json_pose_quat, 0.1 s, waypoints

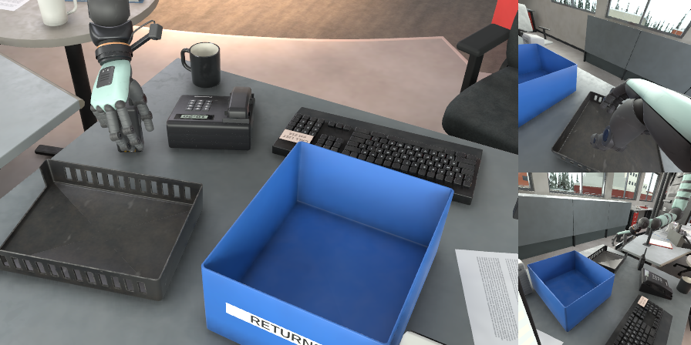R 412 -213 202, 38 3 -93, 24 -97 7, 49, tips 15 14 124, 23 78 126, 5 79 125, -11 40 66, -27 38 60. Base. Camera 1014 -892 866, -36 67 -65, 88 47 0
{"arm": {"position": [0.412, -0.213, 0.202], "rotation": [0.010, 0.973, 0.127, 0.193], "gripper": 0.049, "thumb": [0.015, 0.014, 0.124], "index": [0.023, 0.078, 0.126], "middle": [0.005, 0.079, 0.125], "ring": [-0.011, 0.040, 0.066], "little": [-0.027, 0.038, 0.060]}, "base": [0.000, 0.000, 0.000]}

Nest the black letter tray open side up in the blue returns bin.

{"arm": {"position": [0.390, -0.189, 0.134], "rotation": [0.035, 0.988, 0.129, 0.077], "gripper": 0.039, "thumb": [0.015, 0.020, 0.124], "index": [0.023, 0.072, 0.126], "middle": [0.005, 0.072, 0.125], "little": [-0.027, 0.038, 0.061]}}
